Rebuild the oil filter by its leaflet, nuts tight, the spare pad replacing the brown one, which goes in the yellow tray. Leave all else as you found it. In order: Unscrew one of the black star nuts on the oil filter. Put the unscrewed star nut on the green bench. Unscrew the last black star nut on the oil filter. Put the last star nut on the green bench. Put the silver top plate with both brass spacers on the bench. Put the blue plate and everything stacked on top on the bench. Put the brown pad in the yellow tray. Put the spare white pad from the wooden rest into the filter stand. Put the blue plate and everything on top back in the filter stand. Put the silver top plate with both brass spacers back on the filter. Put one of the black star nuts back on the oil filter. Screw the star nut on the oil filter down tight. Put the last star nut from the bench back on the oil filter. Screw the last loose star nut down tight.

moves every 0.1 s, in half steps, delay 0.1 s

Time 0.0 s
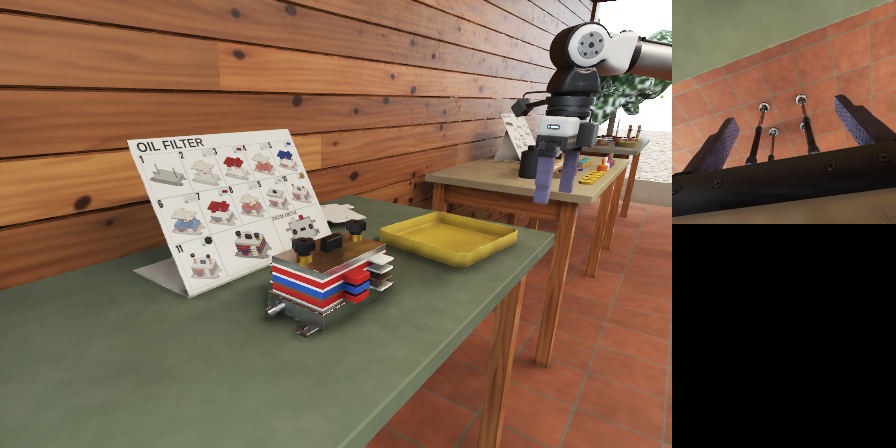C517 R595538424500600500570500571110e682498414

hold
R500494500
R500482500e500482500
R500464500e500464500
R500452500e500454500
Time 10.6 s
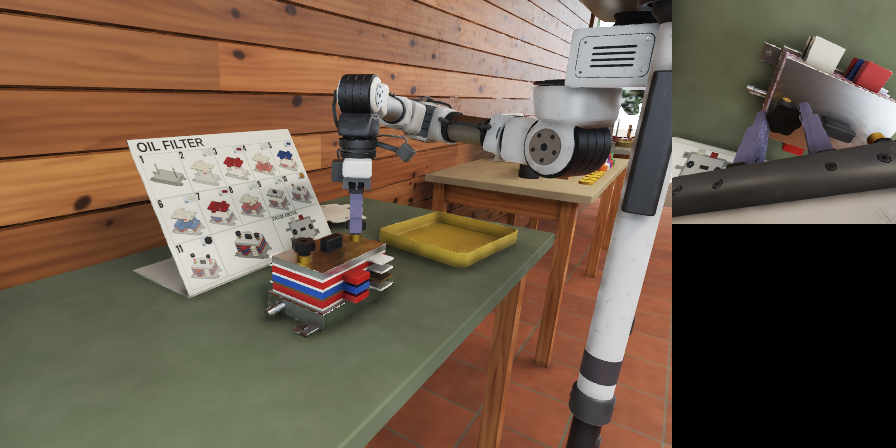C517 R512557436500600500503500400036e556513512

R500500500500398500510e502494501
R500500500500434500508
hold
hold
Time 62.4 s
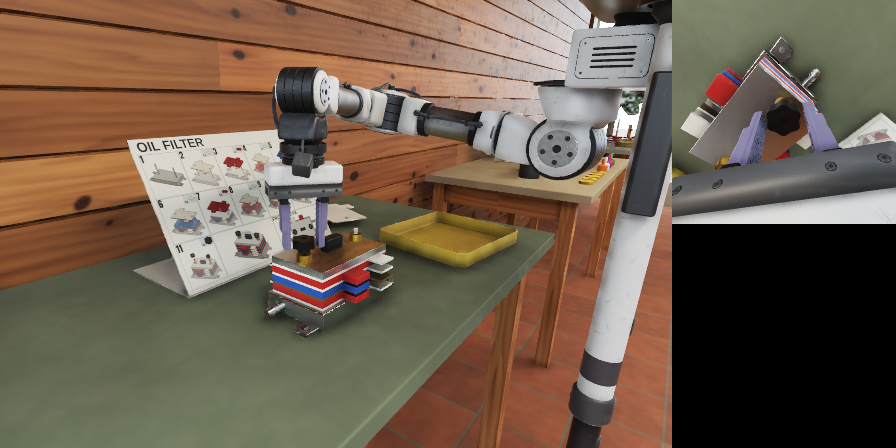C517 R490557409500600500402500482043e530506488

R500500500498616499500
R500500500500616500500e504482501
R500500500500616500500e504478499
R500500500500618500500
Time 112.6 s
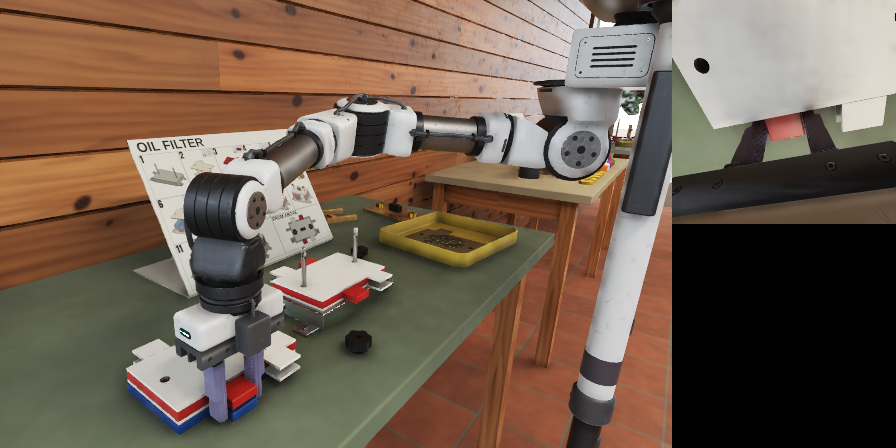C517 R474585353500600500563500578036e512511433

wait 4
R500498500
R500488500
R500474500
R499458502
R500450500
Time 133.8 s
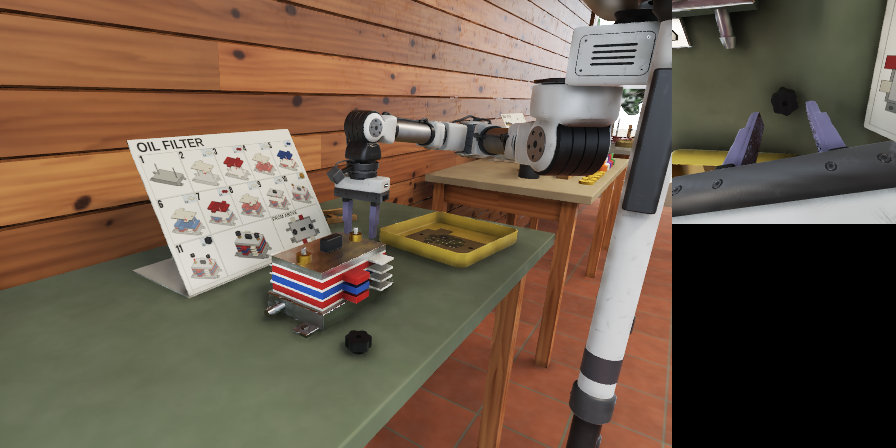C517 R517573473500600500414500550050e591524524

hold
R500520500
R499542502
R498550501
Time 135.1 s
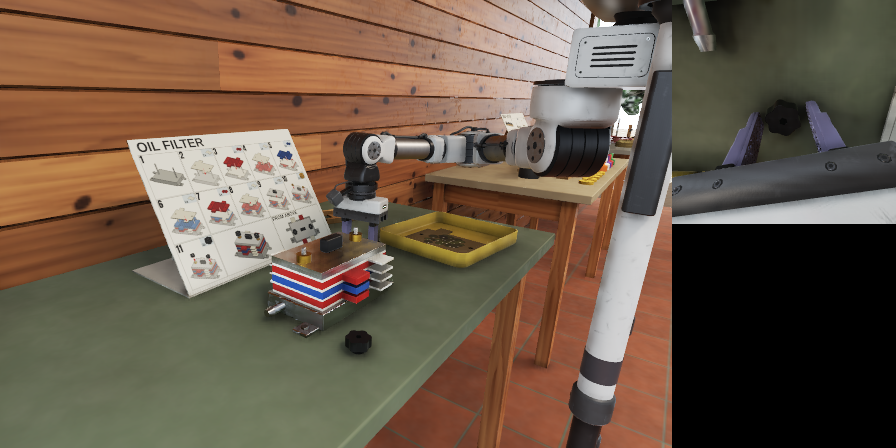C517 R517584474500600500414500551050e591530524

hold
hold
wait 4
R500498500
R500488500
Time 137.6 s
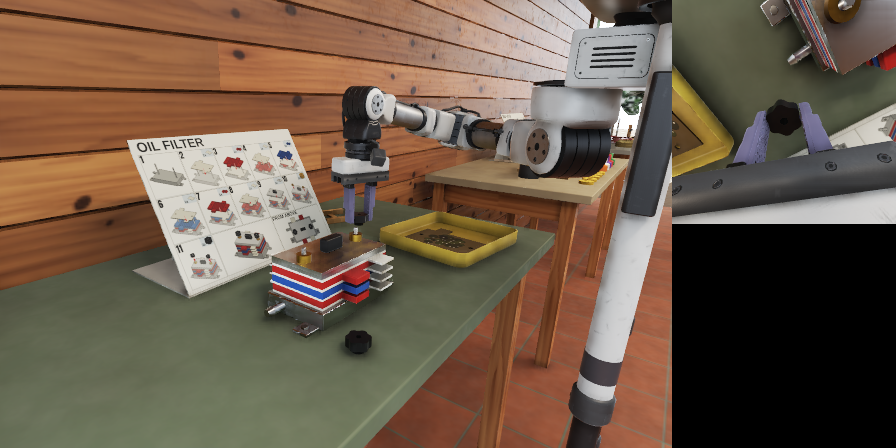C517 R515559460500600500420500440035e580518522

R492434425500388500500e441430473
R491446429500388500500e438460470
R491462437498390499500e446466470
R493480444498390499500e457476475
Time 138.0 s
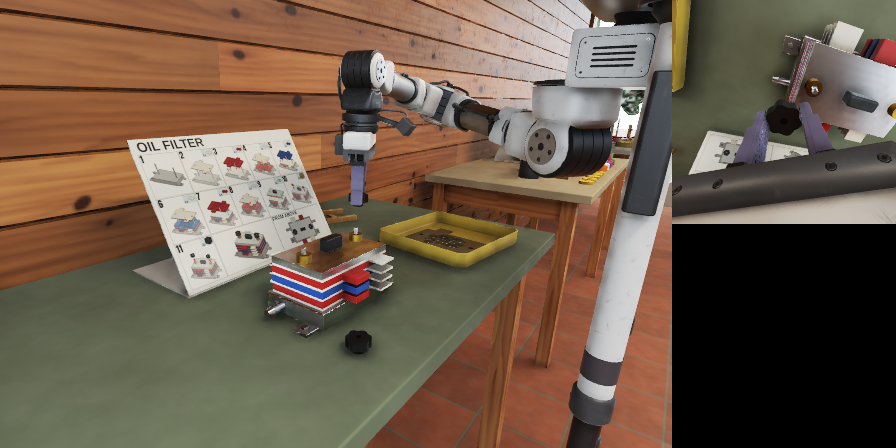C517 R513546445500600500492500400035e567504517

R496506457500390500500e460506480
R497528468500396500500e464536488
R497540482500422500500e475544493
R500542492500452500500e490534499
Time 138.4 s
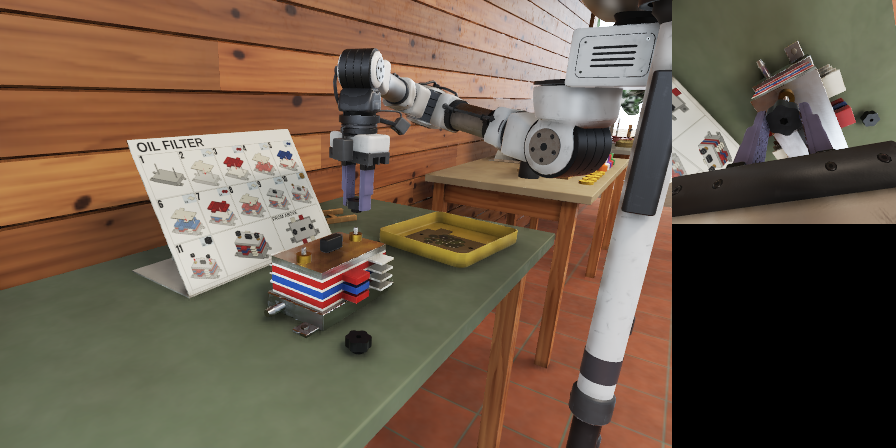C517 R512548436500600500565500424035e558504512

R501534498500478500500
R499522502
R499516502
R500514500
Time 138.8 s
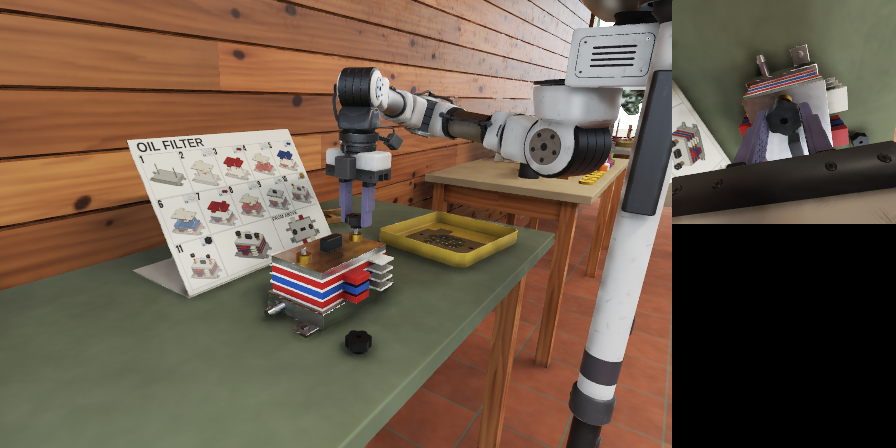C517 R512555436500600500575500434036e556510512

hold
R500502500
R500502500
hold
R500502500500508500500
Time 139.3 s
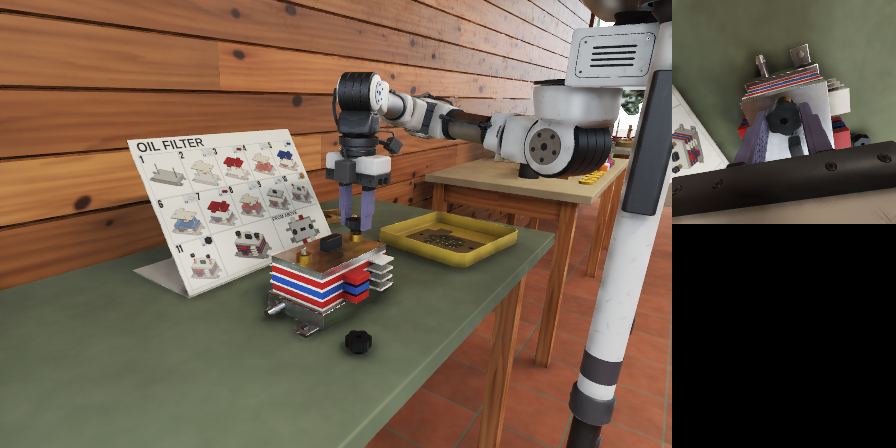C517 R512556436500600500575500434035e556511513

R500502500500546500500
R500502500500588500500e506480502
R500502500500610500500
R500502500500614500500e506474500
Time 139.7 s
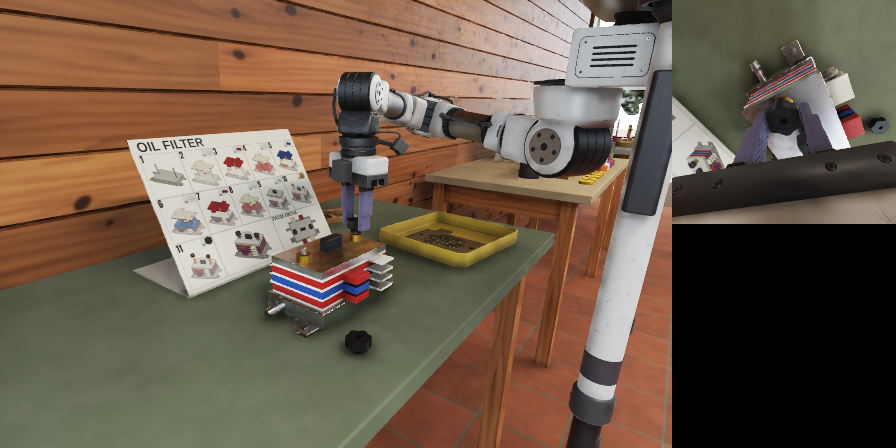C517 R512556436500600500549500413035e557509513

R500502500500614500500e508468500
R500502500500614500500
R500502500500614500500e507470498
R500502500500612500500
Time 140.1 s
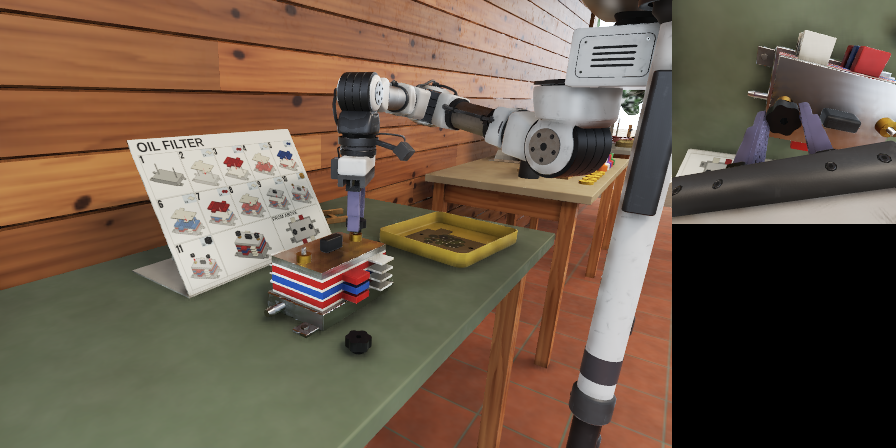C517 R512556436500600500467500406035e558503513

R500502500500612500500e507466496
R500502500500614500500
R500502500500614500500e508464494
R500502500500614500500
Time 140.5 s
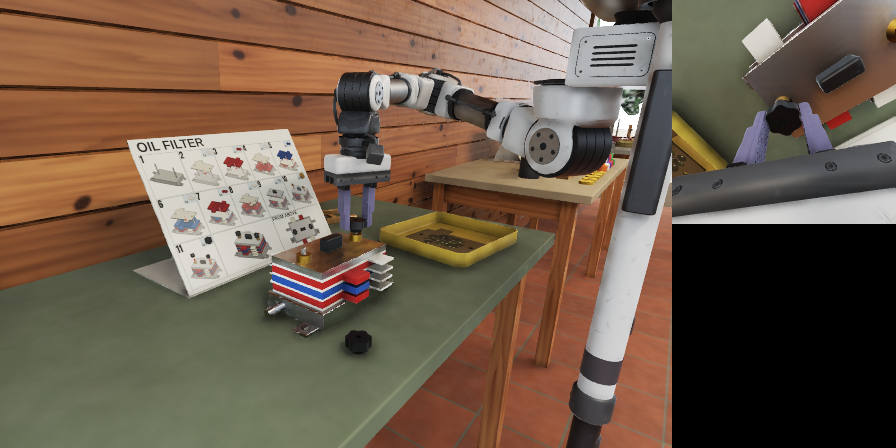C517 R512556436500600500407500462035e560496512

R500502500500614500500e508464492
R500502500500614500500e504482495
R500502500500612500500e501496498
R500502500500612500500e499498498
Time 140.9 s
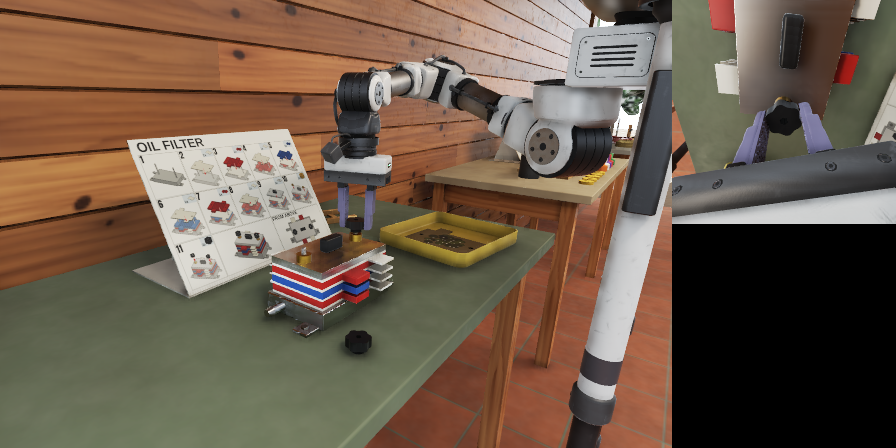C517 R512556436500600500411500545035e561489510

R500502500500614500500e498510501
R500502500500614500500
R500502500500614500500e498506501
R500502500500614500500e498506501
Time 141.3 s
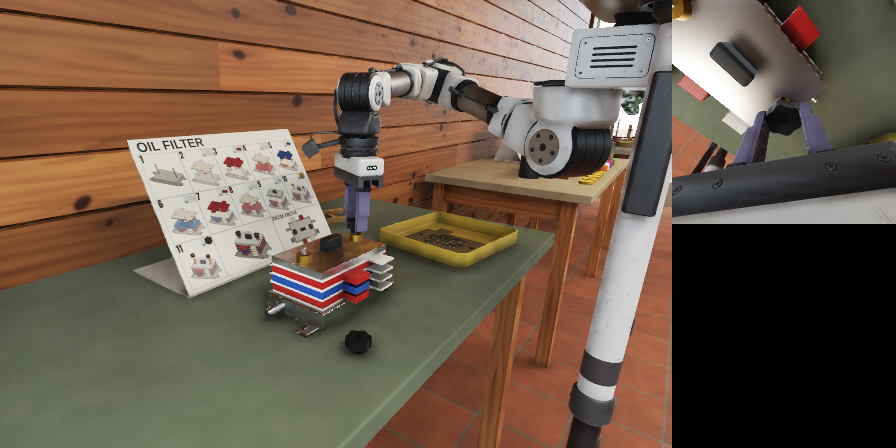C517 R512557436500600500474500597035e561490510

R500502500500612500500
R500502500500612500500e500500500
R500502500500614500500
R500502500500614500500e498506501
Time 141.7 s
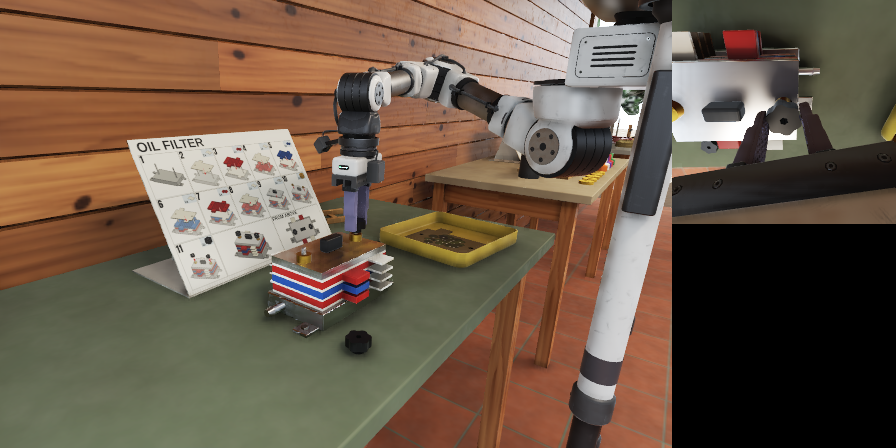C517 R512557436500600500555500583035e561489510

R500502500500614500500e499510504
R500502500500606500510
R500502500500566500508
R500502500500524500500
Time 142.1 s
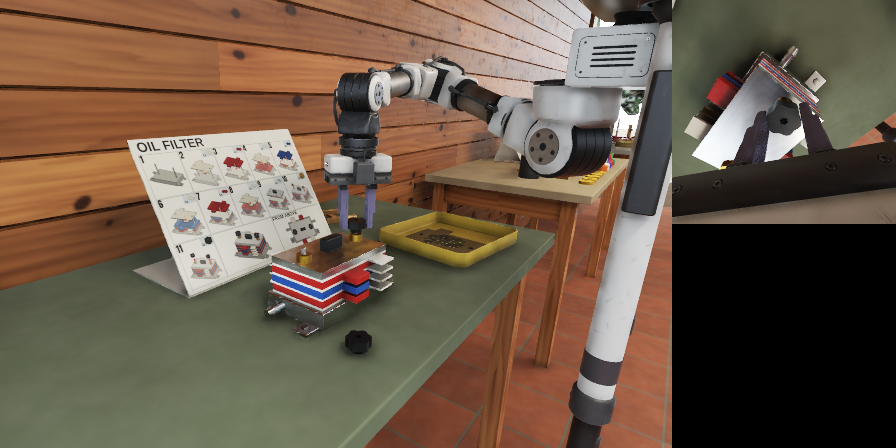C517 R512557436500600500599500515035e561489510

hold
hold
hold
R500500500500490500500
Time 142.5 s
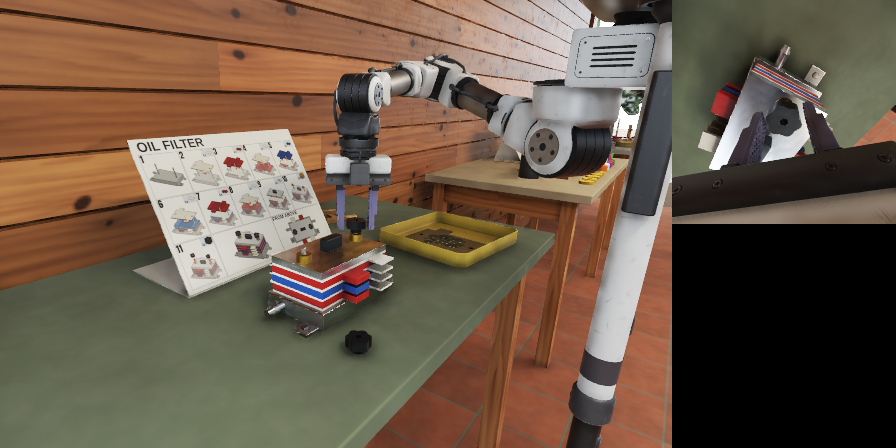C517 R512557436500600500600500504043e561488510

R500500500500450500500
R500500500500408500500e493532509
R500500500500386500500
R500500500500382500500e492534506
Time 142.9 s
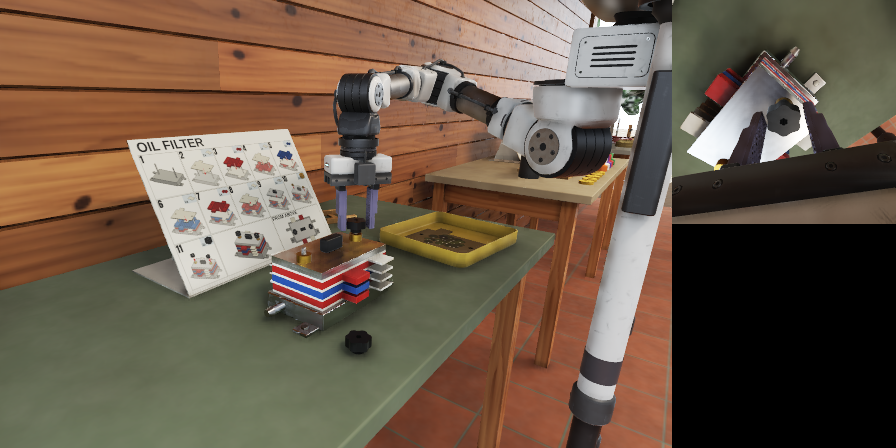C517 R512557436500600500592500539043e561492511

R500500500500382500500
R500500500500382500500
R500500500500382500500e493530502
R498500499500382500500
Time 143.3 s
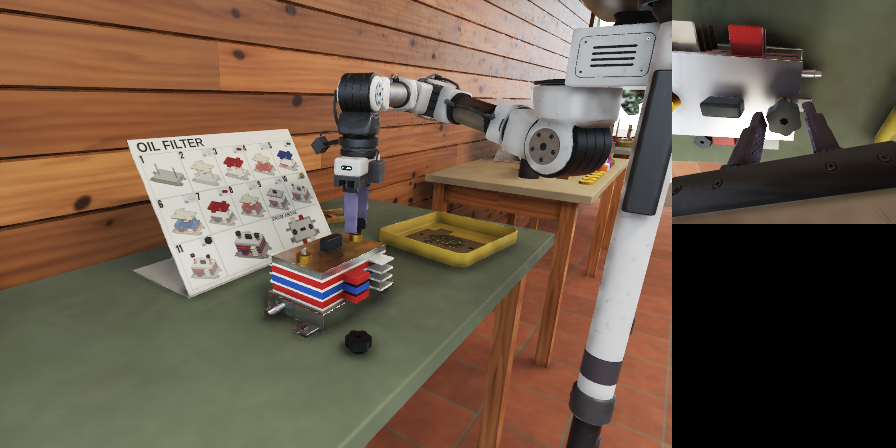C517 R512557436500600500528500596043e559501512

R500500500502382501500e492524500
R500500500500382500500
R500500500500382500500
R500500500500384500500e496524501
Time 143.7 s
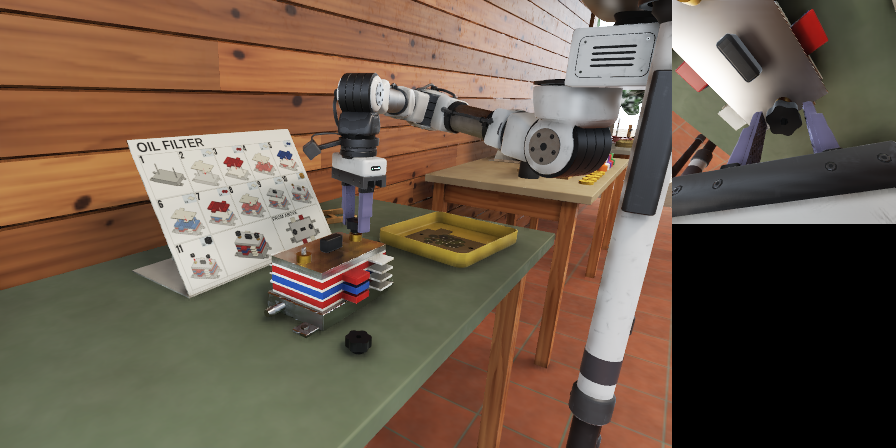C517 R512557436500600500444500583043e557507513

R500500500502384501500
R500500500502382501500e492524498
R500502500500382500500e501506502
R500502500500382500500e507482504
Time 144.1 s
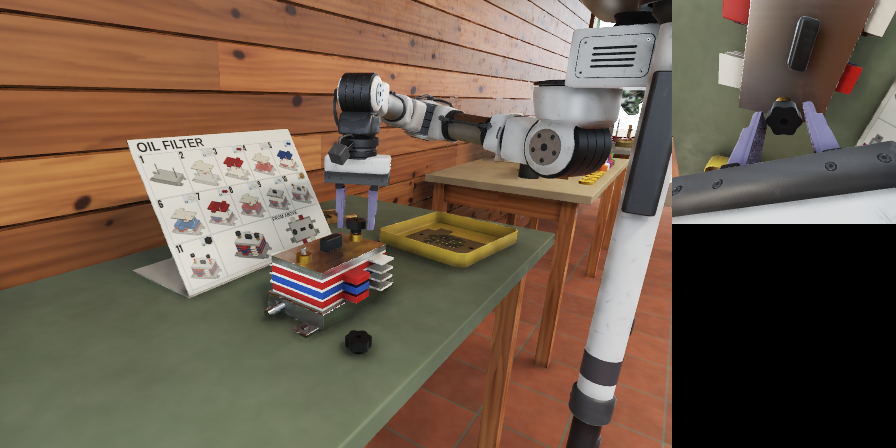C517 R512557436500600500400500509043e556512512

R500500500500382500500
R500498500500382500500e496516499
R500500500500382500500e500502500
R500500500500382500500e504482501
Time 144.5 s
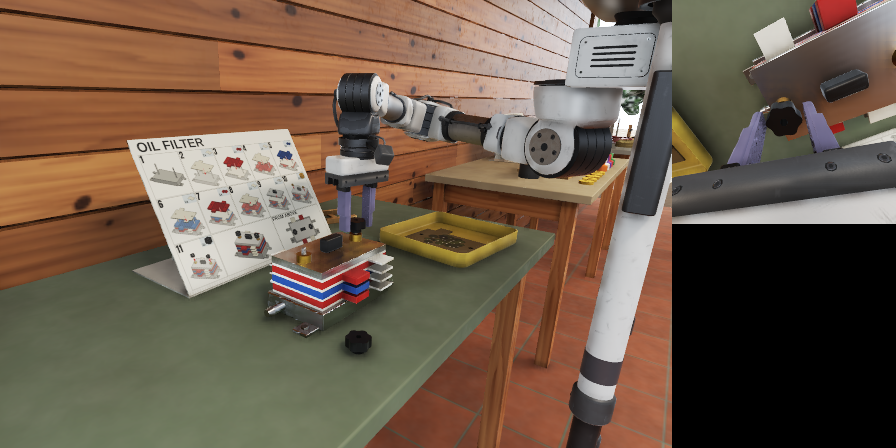C517 R512557436500600500430500429043e556513513

R500500500500382500500e503494503
R500500500500382500500
R500500500500382500500e494524498
R500500500500390500482
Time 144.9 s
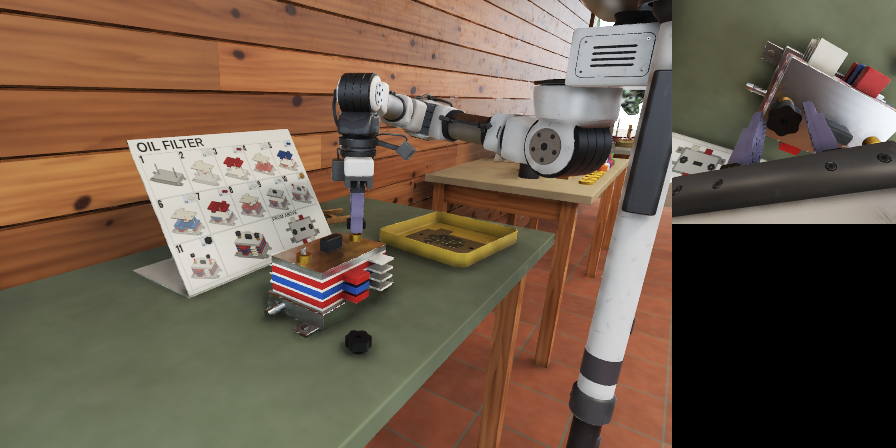C517 R512557436500600500510500401043e556512513

R500500500499432502500
R500500500500476500500
hold
hold
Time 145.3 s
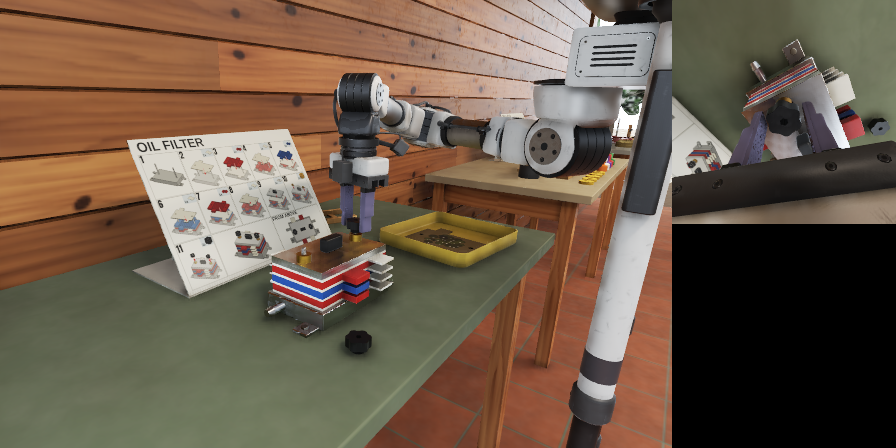C517 R512557436500600500559500419036e555516512

hold
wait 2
R500500500500548500500e505484504
R500500500500598500500
R500500500500616500500e506476502
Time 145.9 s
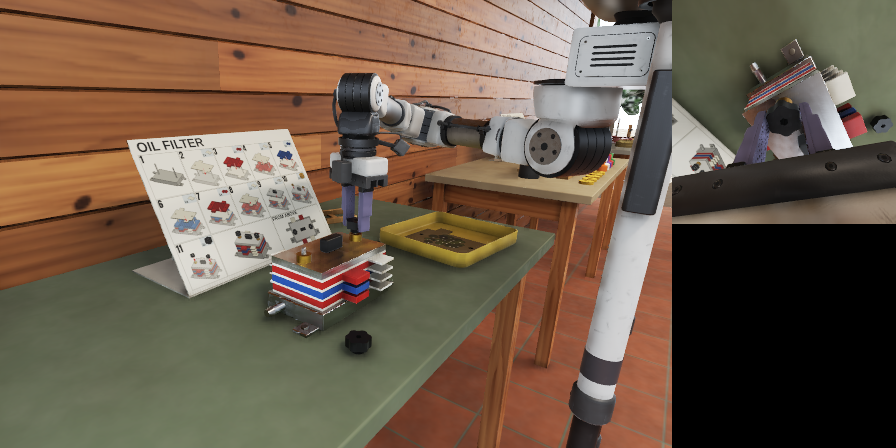C517 R512557436500600500547500412035e556515512

R500500500500618500500
R500500500500618500500e508470502
R500500500500618500500
R500500500500618500500
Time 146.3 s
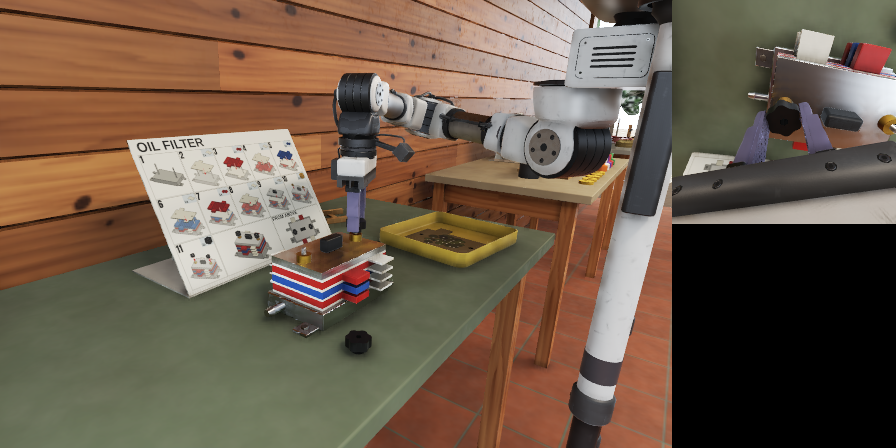C517 R512557436500600500463500407035e557509513

R500500500500618500500e506472500
R500500500500618500500
R500500500500618500500e507468498
R500500500500618500500
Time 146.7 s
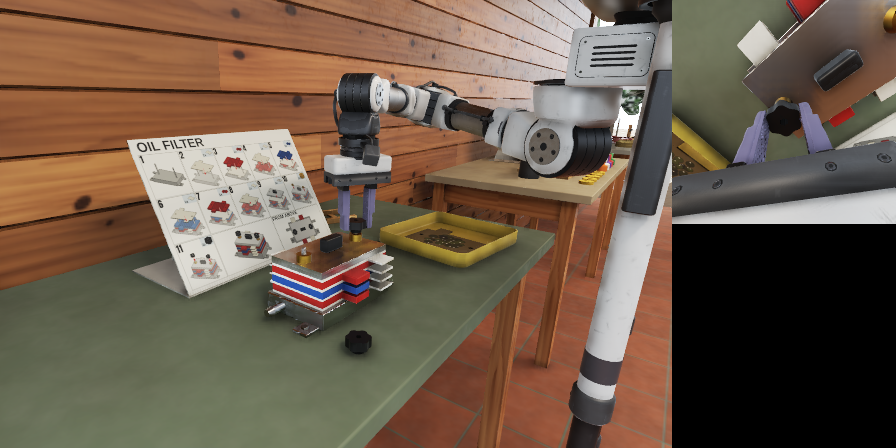C517 R512557436500600500405500470035e558503513

R500502500500618500500e507466496
R500502500500618500500
R500502500500618500500e508464494
R500502500500618500500
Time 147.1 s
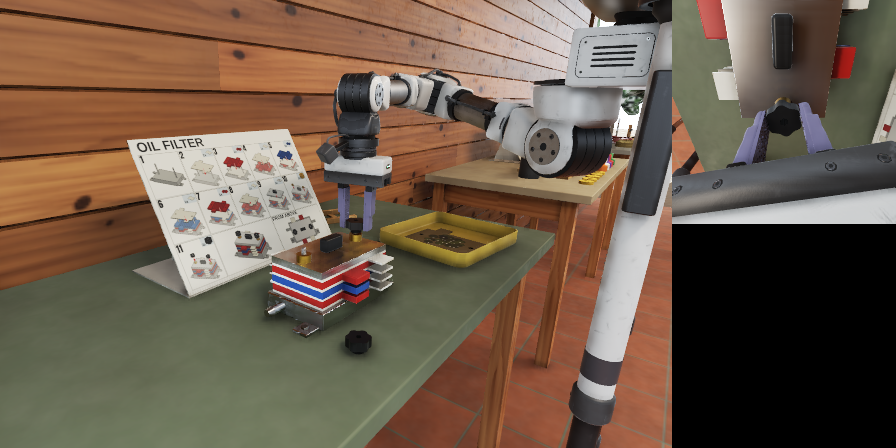C517 R512557436500600500416500555035e560496512

R500502500500618500500e508460492
R500502500500618500500e504486499
R500502500500616500500
R500502500500616500500e502492499
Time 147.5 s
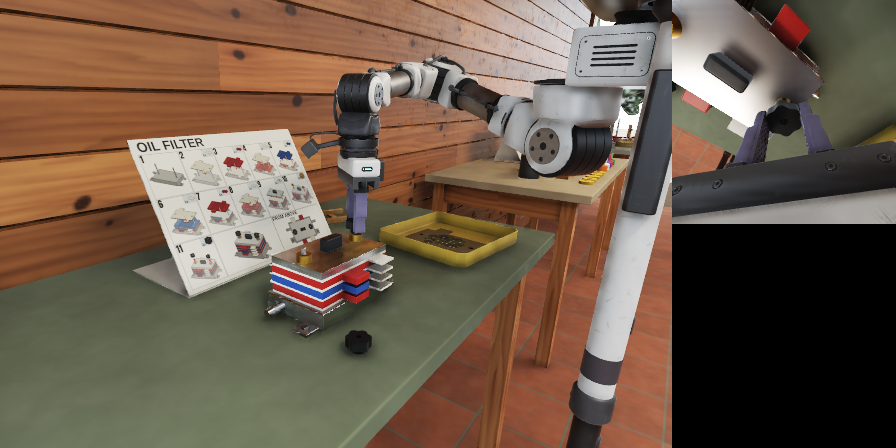C517 R512557436500600500489500599035e561490510

R500502500500618500500e499506502
R500502500500618500500
R500502500500618500500e499504502
R500502500500618500500e499506502
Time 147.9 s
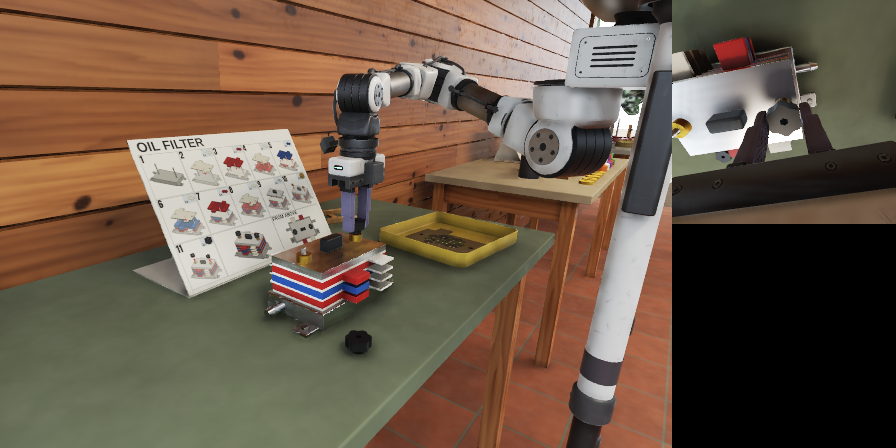C517 R512557436500600500569500572035e561489510

R500502500500610500510
R500502500500570500508
hold
hold
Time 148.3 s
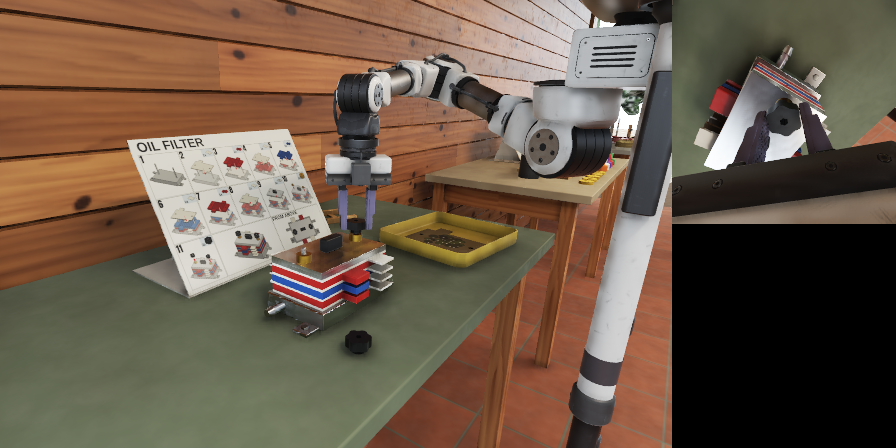C517 R512557436500600500600500507035e561488510

R500500500500492500500
R500498500500452500500
R500498500500408500500e493530509
R500500500500386500500
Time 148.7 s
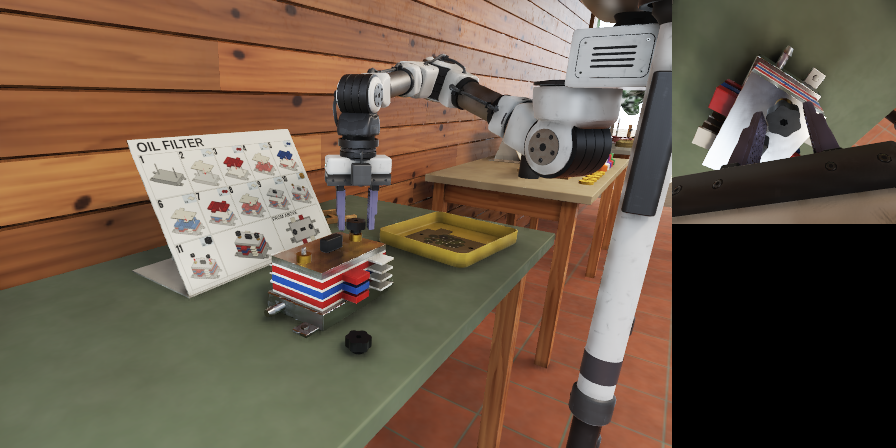C517 R512557436500600500598500520043e561490510

R500500500500384500500e490536506
R500502500500384500500
R498500499500384500500e491534504
R500500500500384500500
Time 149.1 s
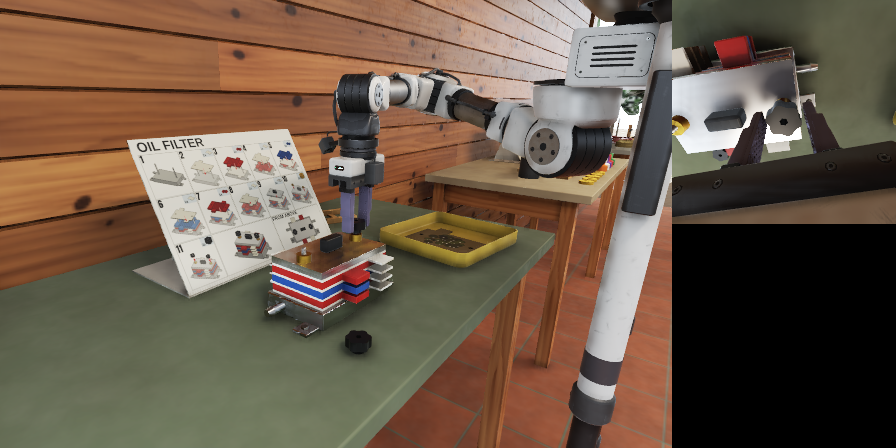C517 R512557436500600500549500587043e559498512

R500500500500384500500e493530502
R500500500500382500500
R500500500500382500500e494524500
R500500500500384500500
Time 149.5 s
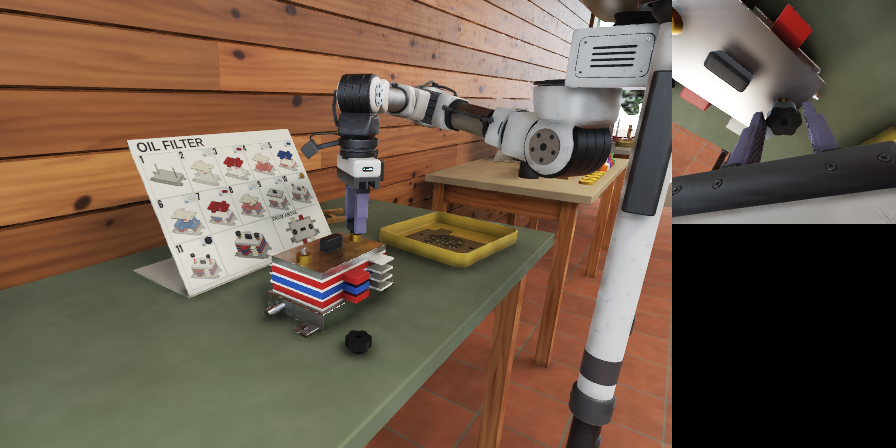C517 R512557436500600500465500594043e558505513

R500500500502384501500e494522500
R500502500502384501500
R501500498500384500500e496524501
R500500500500384500500
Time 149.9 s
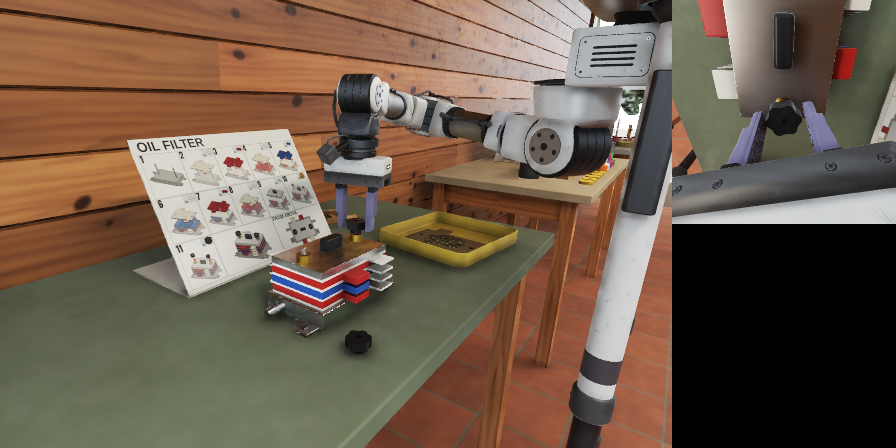C517 R512557436500600500406500533043e556510513

R500500500500384500500e502492501
R500500500500384500500e507480504
R500500500500384500500
R500500500500384500500e498520501
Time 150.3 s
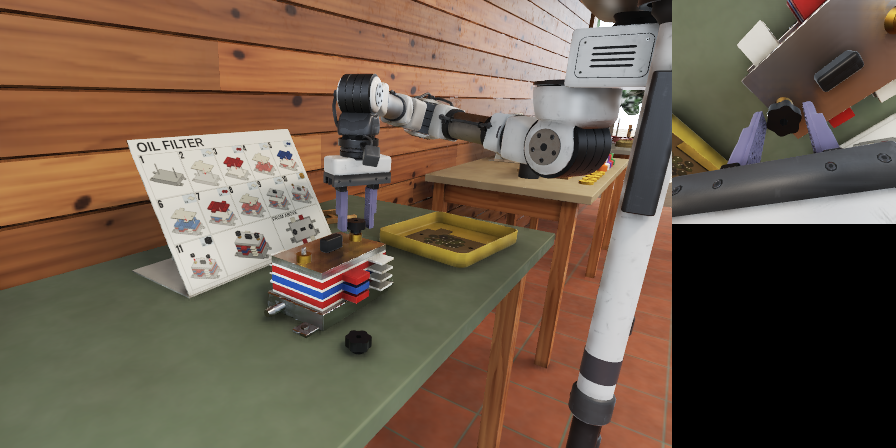C517 R512557436500600500414500449043e556511513

R500500500500384500500e500498500
R500500500500382500500e504482501
R500500500500382500500e500498500
R499500502500384500500e498512499
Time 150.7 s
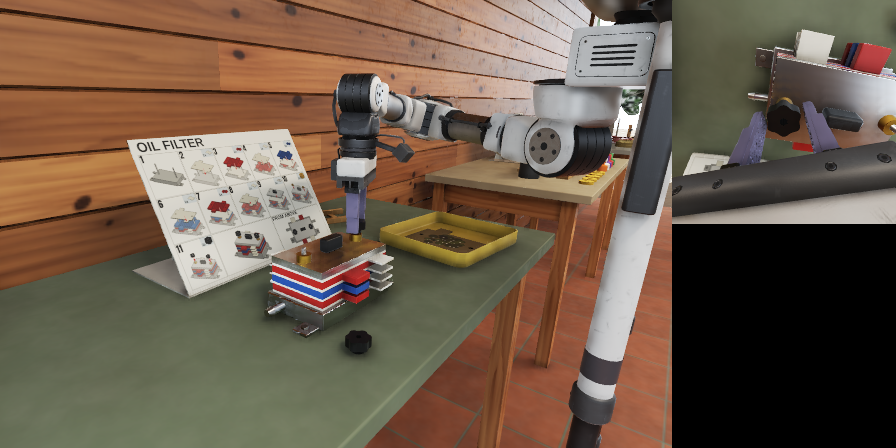C517 R512557435500600500484500401043e556511513

R500500500500392500482
R500500500500432500500
R500500500499476502500
R500500500
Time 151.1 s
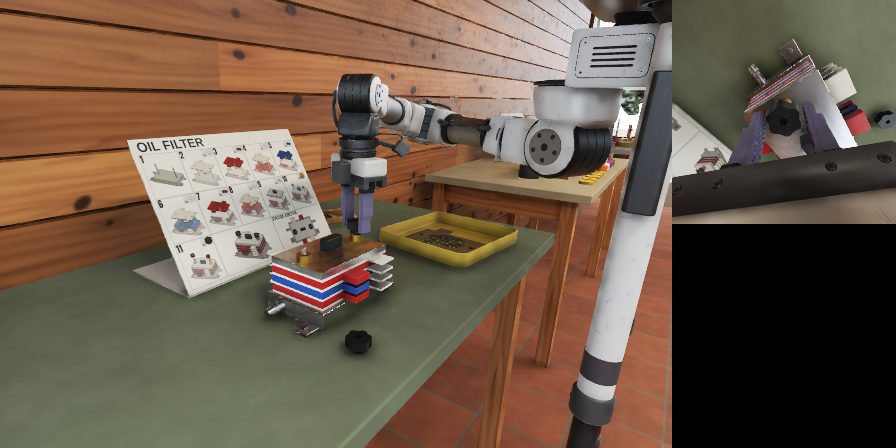C517 R512557436500600500553500415043e556514512

R500500500500500500500
R500500500
hold
hold
R500500500500548500500e501486498
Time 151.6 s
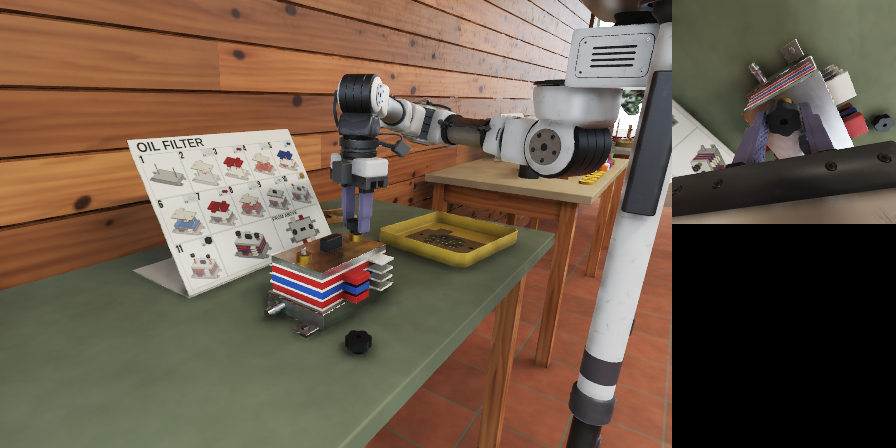C517 R512557436500600500554500416037e556515512

R500500500500598500500
R500500500500616500500e506472502
R500500500500616500500
R500500500500616500500e506474502
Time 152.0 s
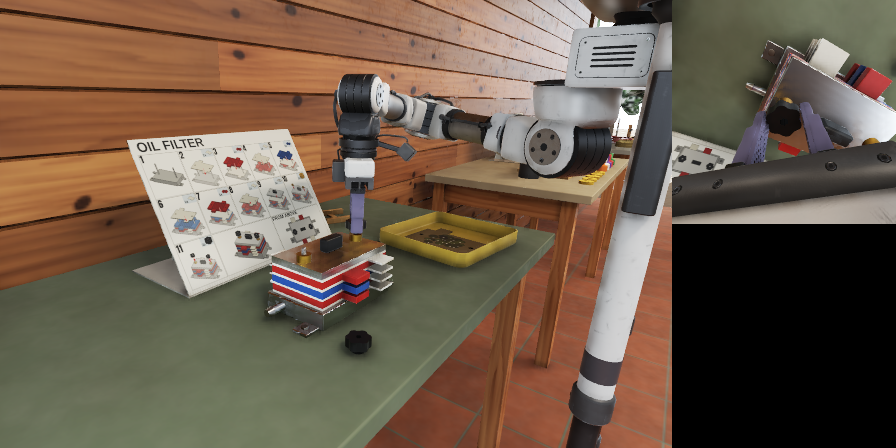C517 R512557436500600500490500401037e556511513

R500500500498616499500
R500500500498616499500e508472500
R500500500500616500500
R500500500500618500500e508470500
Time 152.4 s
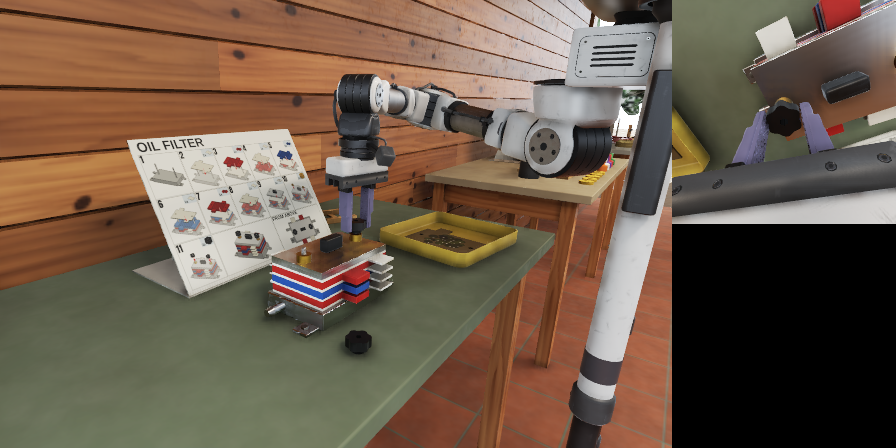C517 R512557436500600500417500443037e558505513

R500500500499618502500
R500500500499616502500e511466499
R500500500499616502500
R500500500499616502500e509468496
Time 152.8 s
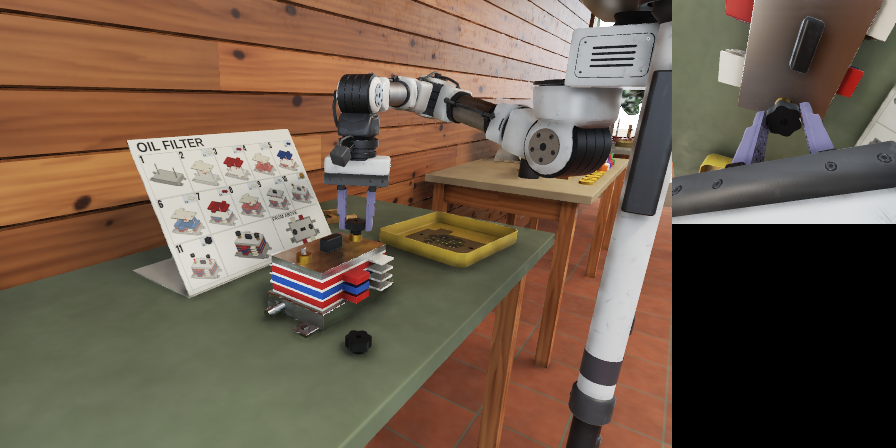C517 R512557436500600500404500527037e559498512

R500500500499616502500e510464494
R500500500499618502500
R500500500500618500500
R500500500500616500500e502494499
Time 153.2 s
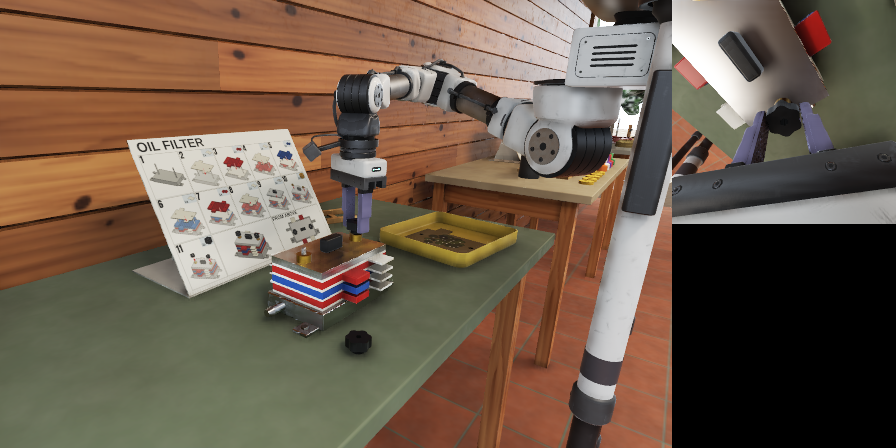C517 R512557436500600500459500591037e561491511

R500500500500616500500
R500500500500616500500e498504499
R500500500500616500500e499504502
R500500500500618500500
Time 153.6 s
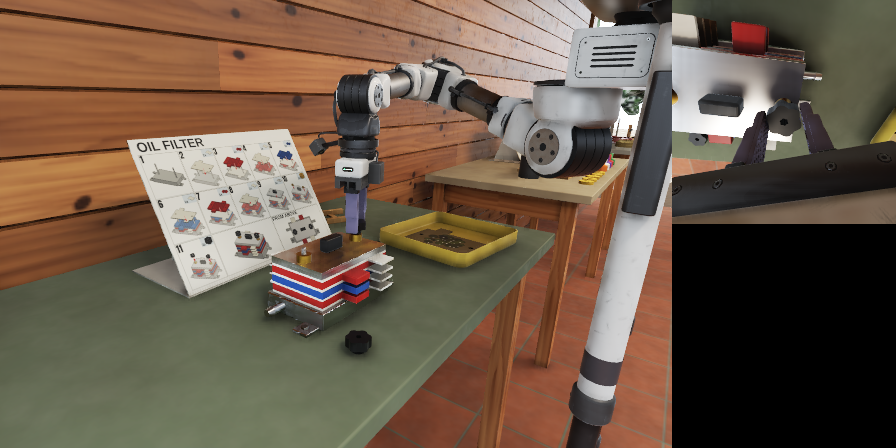C517 R512557436500600500543500590037e561490510

R500500500500618500500e498502499
R500500500500616500500
R500500500500608500510
R500500500500568500506
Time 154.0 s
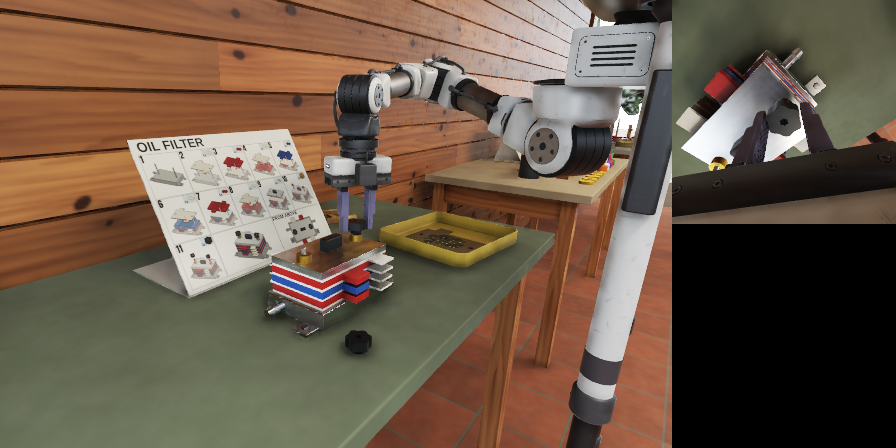C517 R512557436500600500597500525037e561489510

R500500500500526500500
hold
hold
hold
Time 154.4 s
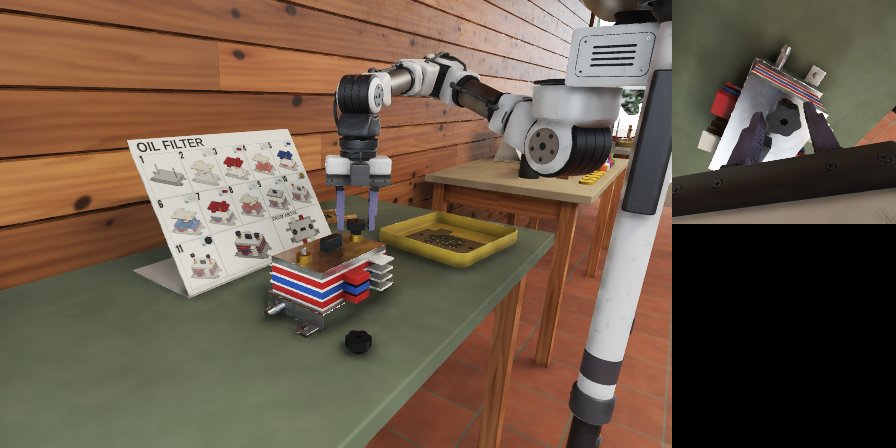C517 R512557436500600500600500505043e562487510

R500500500500490500500
R500500500500450500500
R500500500500408500500e492530506
R500500500500388500500
